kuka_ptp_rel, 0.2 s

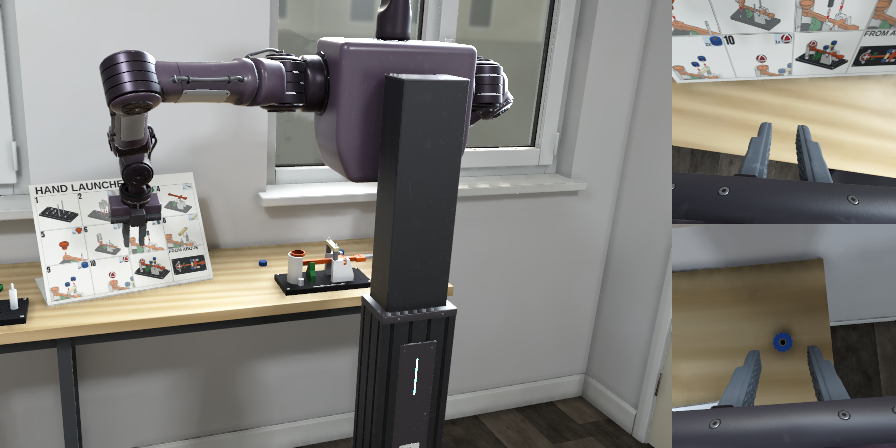R joints 79 41 -124 76 -28 -14 -54, 593 -282 61, 42 0 -91, 0 -100 0, 44. L joints 80 110 -111 115 -38 -11 -88, 341 499 172, 37 3 -93, 7 -100 0, 23. Torso joints 829. Base. Camera -1234 597 709, 89 -34 -30, -34 -94 5

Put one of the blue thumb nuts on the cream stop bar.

R: PTP_REL {A1 -1.68, A2 -1.61, A3 0.11, A4 -2.86, A5 1.03, A6 0.77, A7 -0.28}
